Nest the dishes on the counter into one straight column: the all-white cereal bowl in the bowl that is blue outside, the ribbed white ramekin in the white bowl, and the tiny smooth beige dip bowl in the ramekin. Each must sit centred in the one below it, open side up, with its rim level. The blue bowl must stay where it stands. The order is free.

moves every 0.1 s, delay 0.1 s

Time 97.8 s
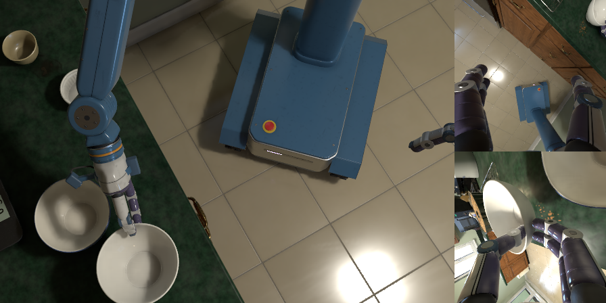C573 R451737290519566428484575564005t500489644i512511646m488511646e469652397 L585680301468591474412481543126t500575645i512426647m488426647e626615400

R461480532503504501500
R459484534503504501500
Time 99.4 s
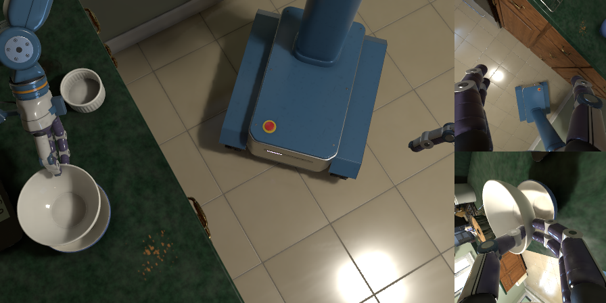C573 R419728315512574433488568573004t500489644i512511646m488511646e450651424 L585680301468591474412481543126t500575645i512426647m488426647e626615400

hold
hold
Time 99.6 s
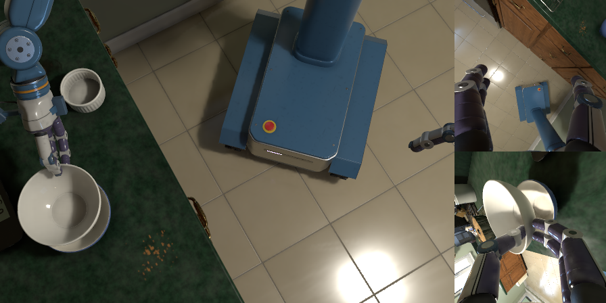C573 R420728315511574433488568573004t500490644i512511646m488511646e450651424 L585680301468591474412481543126t500575645i512426647m488426647e626615400

R500510505
R500523503500500501500
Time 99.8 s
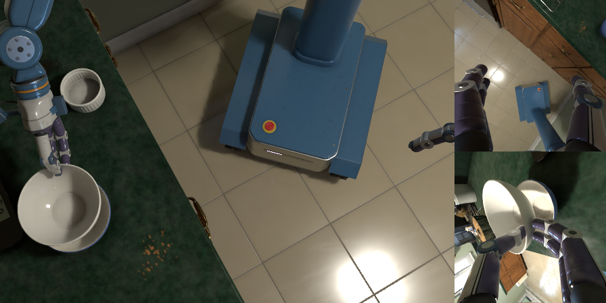C573 R420729315511573433488568572004t500490644i512511646m488511646e450651424 L585680301468591474412481543126t500575645i512426647m488426647e626615400

R499527503t500518491i500485494m500485494
R499523504
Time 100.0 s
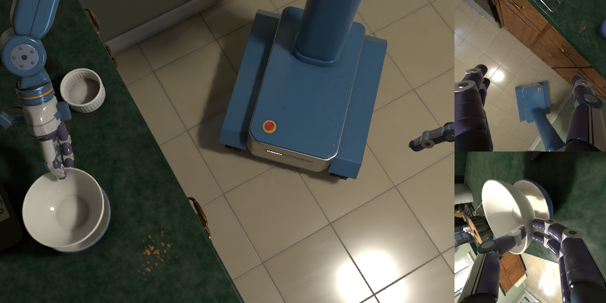C573 R420735314511574434487567573004t500490644i512511646m488511646e449653422 L585680301468591474412481543126t500575645i512426647m488426647e626615400

R500517505
R500511506
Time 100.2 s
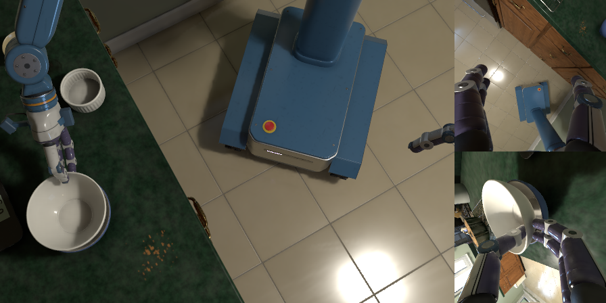C573 R419741314511574434487567573004t500490644i512511646m488511646e449655419 L584680301468591474412481543126t500575645i512426647m488426647e626615400

R500503506
hold
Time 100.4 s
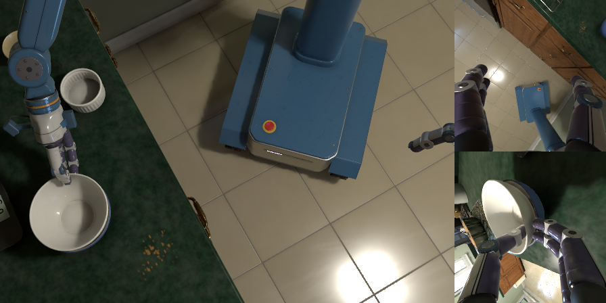C573 R419743314511574434487567573004t500490644i512511646m488511646e449656418 L585680301468591474412481543126t500575645i512426647m488426647e626615400

R500497505
hold
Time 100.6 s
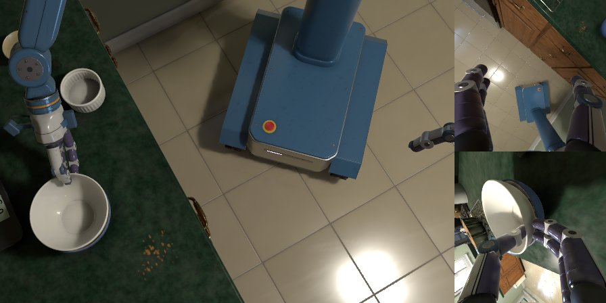C573 R420743314511574434487567573004t500490644i512511646m488511646e449657418 L585680301468591474412481543126t500575645i512426647m488426647e626615400

R500498505500501500500t500514493i500489495m500488495
Rt500505498i500496499m500496499
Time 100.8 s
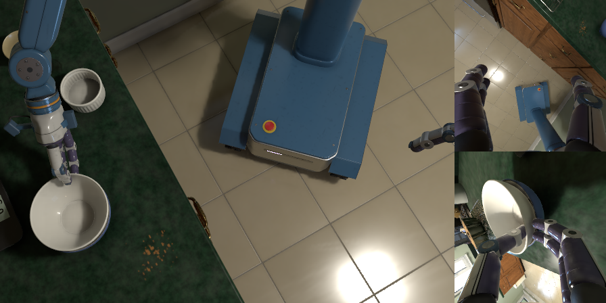C573 R420744314511574434487567573004t500490644i512511646m488511646e449657418 L585680301468591474412481543126t500575645i512426647m488426647e626615400

R500497506t500499500i500501500m500501500
Rt500497500i500503500m500503500
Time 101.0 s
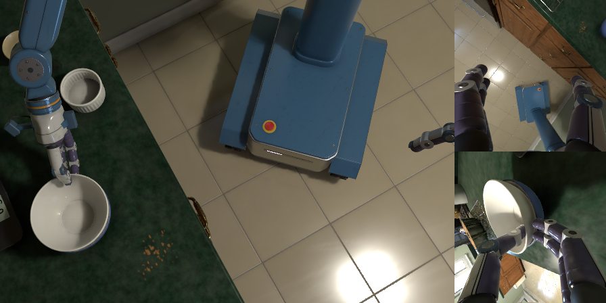C573 R420744314511574434488567573005t500489645i512511646m488511646e449657418 L585680301468591474412481543126t500575645i512426647m488426647e626615400

Rt500495500i500505500m500505500
R499497506t500482500i500518500m500518500
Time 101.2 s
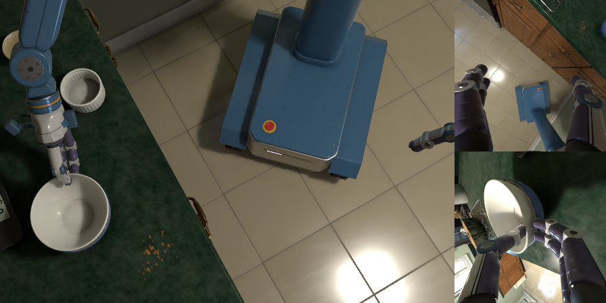C573 R420743314511574433488567573009t500487645i512513646m488513646e449656418 L585680301468591474412481543126t500575645i512426647m488426647e626615400

R499497507t500472501i500527500m500527500
R499494509t500465501i500536500m500539499
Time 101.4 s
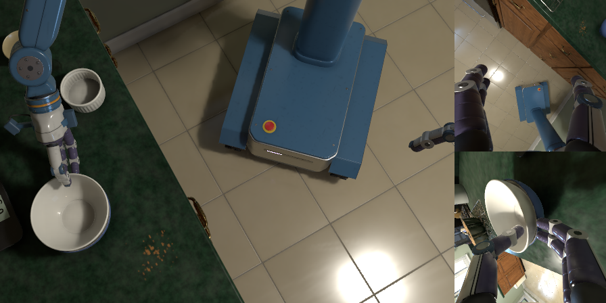C573 R420743315511574433488568573028t500477645i512522647m488522647e449656419 L585680301468591474412481543126t500575645i512426647m488426647e626615400

R498489510t500465500i500537499m500537499
R498482513t500475499i500525499m500525499
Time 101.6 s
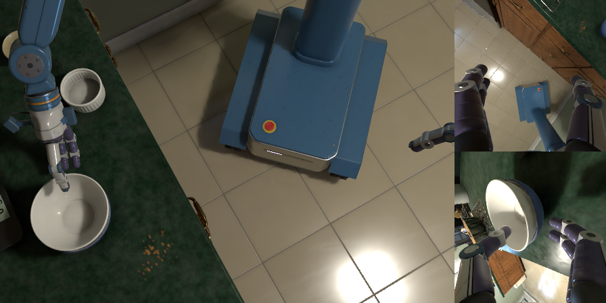C573 R420742316511574433488568573072t500455646i512544647m488545647e448656420 L585680301468591474412481543126t500575645i512426647m488426647e626615400

R498475517t500486499i500513499
R500474523
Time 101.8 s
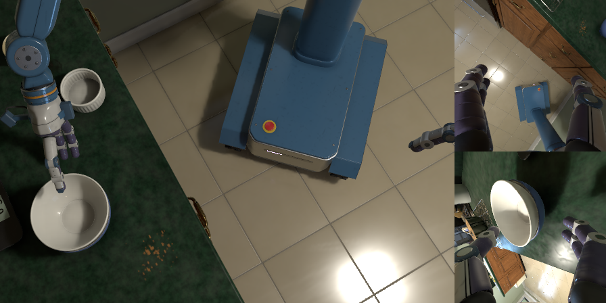C573 R419738317511573433488568572105t500439646i512561647m488561646e448655423 L585680301468591474412481543126t500575645i512426647m488426647e626615400

R501475529501500500500m500501500
R502478533
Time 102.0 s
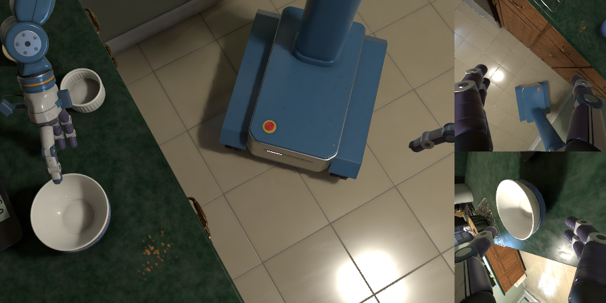C573 R420732321511573433487568572109t500436646i512563646m488563646e446653429 L585680301468591474412481543126t500575645i512426647m488426647e626615400

R502481533
R502484532502500500500
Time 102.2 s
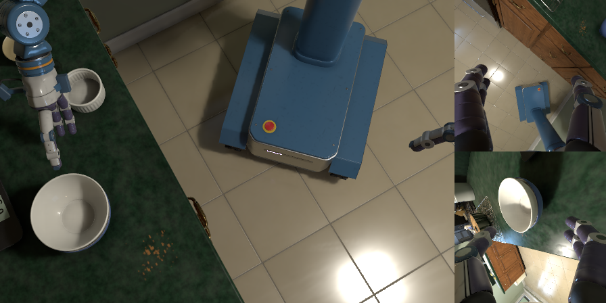C573 R420728327511573433487568572110t500436646i512563646m488563646e444653438 L585680301468591474412481543126t500575645i512426647m488426647e626615399

R502487529
R501493521
